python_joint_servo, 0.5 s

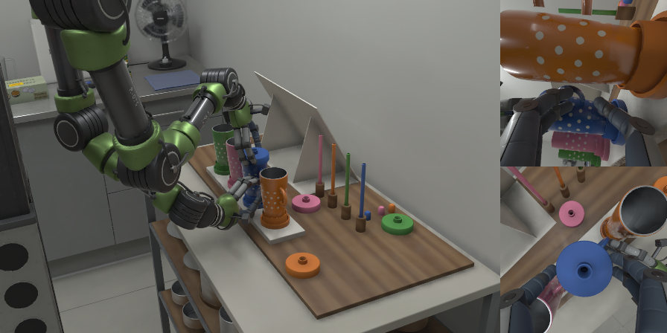R joints -44 13 95 -8 -66 167, 507 116 1080, 21 -17 -96, -62 -78 0, 76, tips 0 -47 145, 12 46 146, -12 47 147. L joints -52 -5 72 -64 -63 101, 490 57 996, 93 33 14, 13 5 -99, 30, tips 0 24 146, 12 -23 146, -12 -23 147. Torso joints 837. Base. Camera -38 -1155 1698, 35 83 -43, 91 -40 -4
right.servo_j([-0.763, 0.235, 1.658, -0.133, -1.159, 2.914])
right.gripper.move(0.076)
right.move_thumb(0.000, -0.047, 0.145)
right.move_index(0.012, 0.046, 0.146)
right.move_middle(-0.012, 0.047, 0.147)
left.servo_j([-0.904, -0.083, 1.261, -1.122, -1.103, 1.761])
left.gripper.move(0.030)
left.move_thumb(0.000, 0.024, 0.146)
left.move_index(0.012, -0.023, 0.146)
left.move_middle(-0.012, -0.023, 0.147)
torso.move(0.837)
base.move(0.000, 0.000, 0.000)

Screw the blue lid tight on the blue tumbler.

right.servo_j([-0.583, 0.227, 1.672, 0.566, -1.406, 1.878])
right.gripper.move(0.091)
right.move_thumb(0.000, -0.055, 0.145)
right.move_index(0.012, 0.053, 0.146)
right.move_middle(-0.012, 0.053, 0.147)
left.servo_j([-0.903, -0.083, 1.261, -1.121, -1.101, 1.760])
left.move_index(0.012, -0.024, 0.147)
